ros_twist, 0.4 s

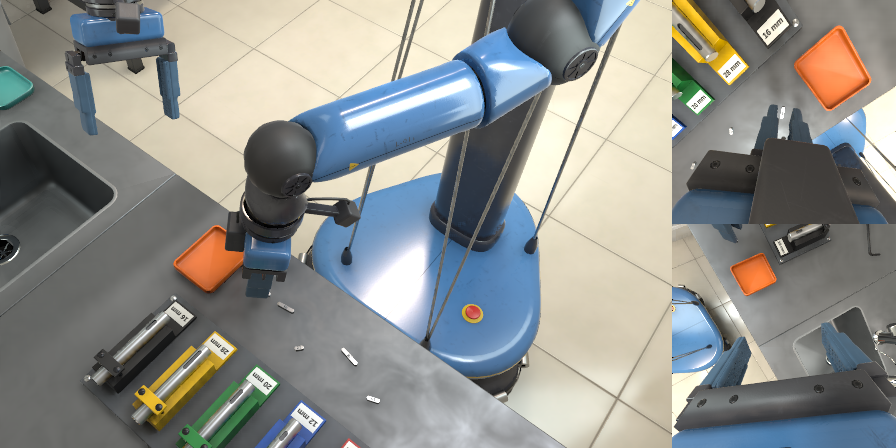R 513 -242 160, 35 28 -89, 92 -31 26, 94. L 543 -14 38, 15 -12 -98, -76 -65 -4, 18. Camera 808 311 738, -46 -35 -82, -62 78 1

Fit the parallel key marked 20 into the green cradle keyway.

right_twist: {linear: {x: 0.000, y: 0.000, z: 0.000}, angular: {x: 0.00, y: 0.00, z: 0.00}}
right_gripper: {position: 0.094}
left_twist: {linear: {x: 0.002, y: 0.001, z: -0.052}, angular: {x: 0.04, y: 0.11, z: 0.00}}
left_gripper: {position: 0.018}
